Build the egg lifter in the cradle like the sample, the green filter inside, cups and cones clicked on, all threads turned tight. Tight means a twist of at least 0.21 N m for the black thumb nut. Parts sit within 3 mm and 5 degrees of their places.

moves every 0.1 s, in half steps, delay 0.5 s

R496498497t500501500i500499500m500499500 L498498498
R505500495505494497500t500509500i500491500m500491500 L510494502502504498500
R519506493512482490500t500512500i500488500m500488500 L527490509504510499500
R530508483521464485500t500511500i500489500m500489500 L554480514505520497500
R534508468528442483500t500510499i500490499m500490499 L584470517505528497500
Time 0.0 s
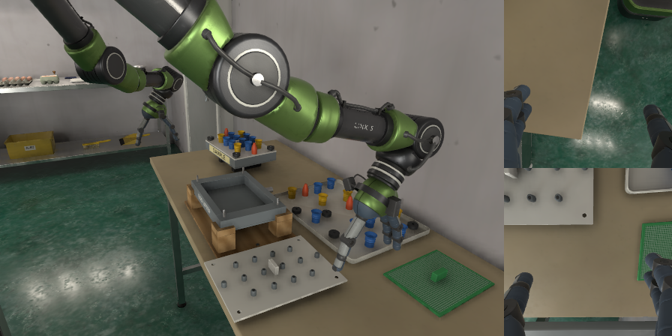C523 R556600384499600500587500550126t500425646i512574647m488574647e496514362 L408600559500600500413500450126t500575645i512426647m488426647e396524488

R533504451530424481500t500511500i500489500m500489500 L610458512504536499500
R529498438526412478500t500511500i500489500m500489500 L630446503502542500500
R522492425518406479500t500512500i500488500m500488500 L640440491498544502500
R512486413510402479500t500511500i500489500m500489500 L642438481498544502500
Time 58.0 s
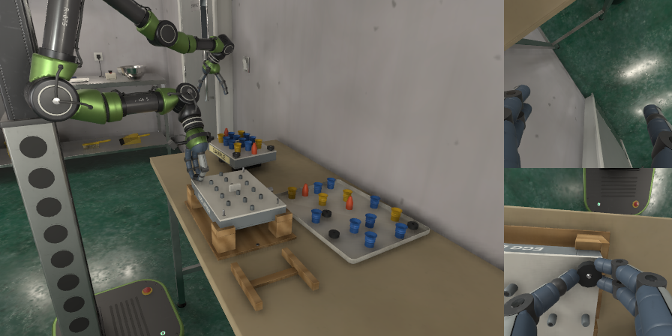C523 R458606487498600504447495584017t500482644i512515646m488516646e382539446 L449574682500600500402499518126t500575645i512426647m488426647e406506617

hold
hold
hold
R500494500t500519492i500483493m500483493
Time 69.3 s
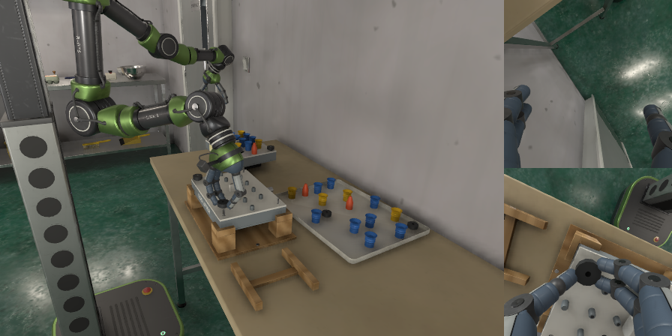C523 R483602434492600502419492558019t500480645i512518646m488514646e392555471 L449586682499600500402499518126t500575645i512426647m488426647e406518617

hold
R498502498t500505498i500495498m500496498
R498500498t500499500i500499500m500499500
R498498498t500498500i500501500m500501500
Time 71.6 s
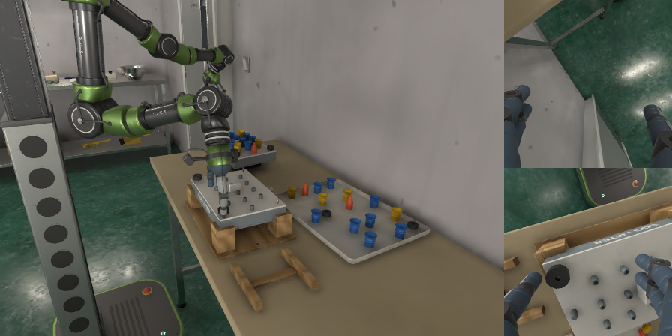C523 R477602443495598518475481595109t500436645i512563647m488563647e393555470 L449586682499600500402499518126t500575645i512426647m488426647e406518617

R513500543t500504502
R526500535t500505502
R543500522
R553500508t500503501
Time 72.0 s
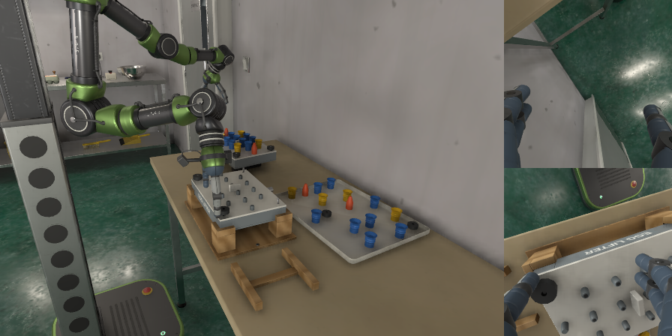C523 R474603448495598518476481595113t500433644i512563647m488563647e388554470 L449586681500600500402499518126t500575645i512426647m488426647e406518617

R549502487
R538500470t500497499
R520500457t500495499
R503498452t500493498
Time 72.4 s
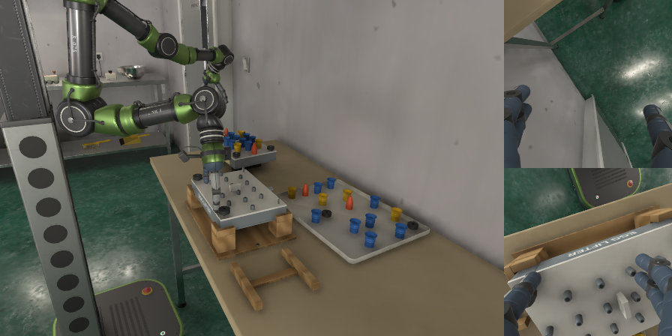C523 R477603454495598518477482596106t500440647i512563647m488563647e390555468 L448586682500600500402500518126t500575645i512426647m488426647e407517617

R484498452t500490498
R469500460t500490497
R452500471t500490497
R445500488
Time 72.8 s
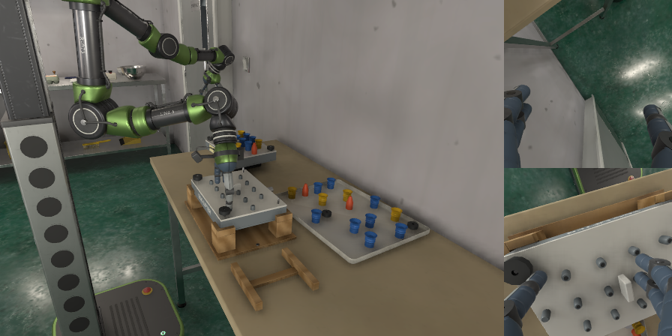C523 R483603450495598518475481595103t500443647i512563647m488563647e396556468 L449587682499600500402499518126t500575645i512426647m488426647e406518617

R452498510
R463498526t500503501
R481500537t500504502
R496500542t500506502
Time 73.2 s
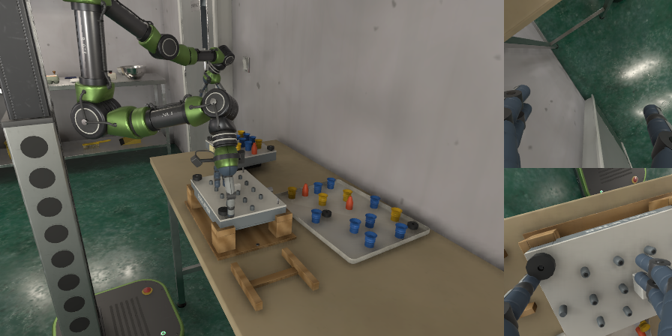C523 R481603445495598519474481595114t500431644i512563647m488563647e394556469 L449586682499600500402499518126t500575645i512426647m488426647e406518617

R513500539t500507502
R526500533t500508502
R541500520t500507502
R552500505t500504501
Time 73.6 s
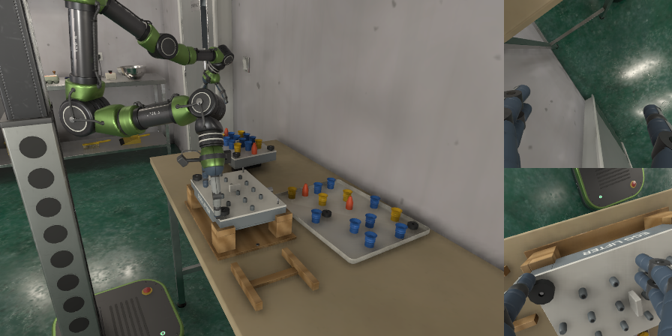C523 R474603448495598518476481595116t500430644i512563647m488563647e388554470 L448586682500600500402500518126t500575645i512426647m488426647e406518617

R547500486
R538500472t500498499
R520500459t500495499
R505498452t500494499
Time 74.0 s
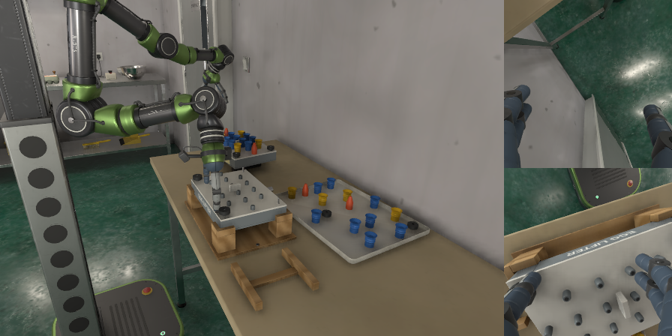C523 R477603454495598518477482595106t500440647i512563647m488563647e390555468 L448586682500600500402500518126t500575645i512426647m488426647e406517617

R492498454t500491498
R485500459t500491498
R483500470t500491498
Rt500495499
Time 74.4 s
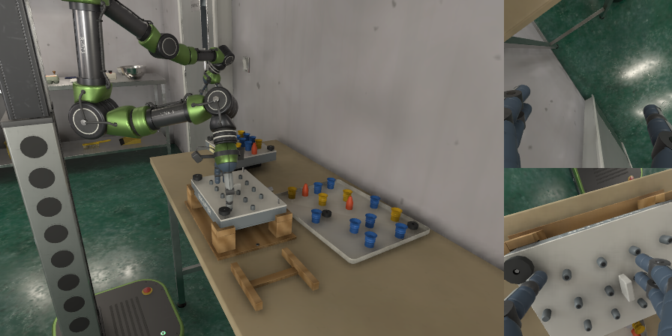C523 R483603451495598518475481595102t500443647i512563647m488563647e396556468 L449587682499600500402499518126t500575645i512426647m488426647e406518617

hold
Rt500501500
Rt500503501
hold
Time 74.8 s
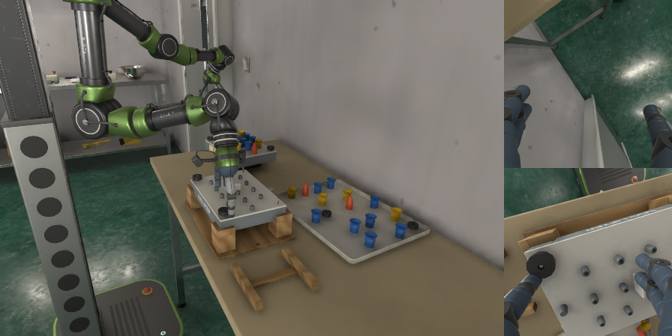C523 R482603444495598519475481595112t500433645i512563647m488563647e396556468 L449586682499600500402499518126t500575645i512426647m488426647e406518617

hold
R482500497t500502500
R466500498t500502500
R456500506t500502500
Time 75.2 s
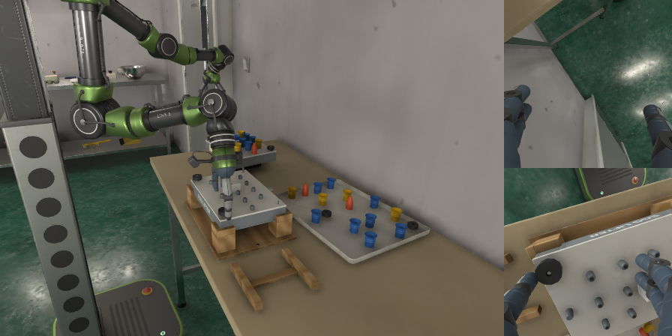C523 R482603444495598518475481595112t500433645i512563647m488563647e396556468 L449586682500600500402500518126t500575645i512426647m488426647e406518617

R456498516t500504501
R464498530
R477498538t500506502
R494500544t500507502
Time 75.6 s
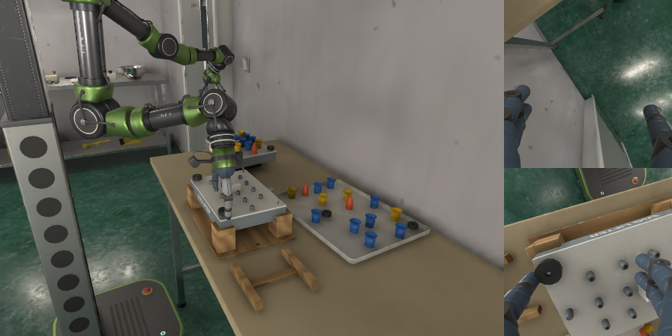C523 R480603444495598518475481595112t500434645i512563647m488563647e394556469 L449586682499600500402499518126t500575645i512426647m488426647e406518617

R513500543t500508502
R530500534502498498500t500507501
R545498522
R548500503
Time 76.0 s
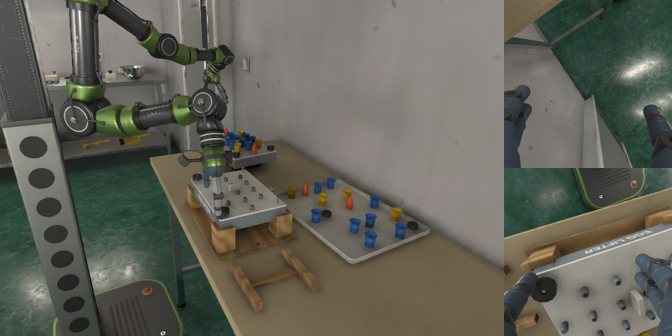C523 R474603448495598518476481595113t500433645i512563647m488563647e388554470 L449586681500600500402499518126t500575645i512426647m488426647e406518617

R543500485t500499500
R530498469t500496500
R518498458t500493499
R500498453t500492499
